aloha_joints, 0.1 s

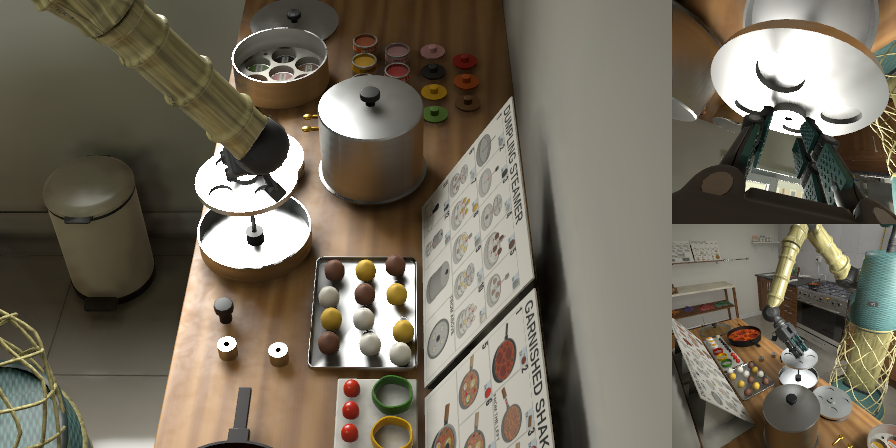R joints 133 13 -2 101 45 -55 40, 736 -182 192, -7 70 -71, -100 -9 0, 36. Torso joints 742. Camera 621 -1546 1348, 14 70 -70, 97 -24 -5
[2.314, 0.235, -0.026, 1.756, 0.779, -0.953, 0.706, 0.32, 0.742]

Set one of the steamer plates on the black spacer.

[2.295, 0.241, -0.020, 1.752, 0.782, -0.943, 0.695, 0.00, 0.742]
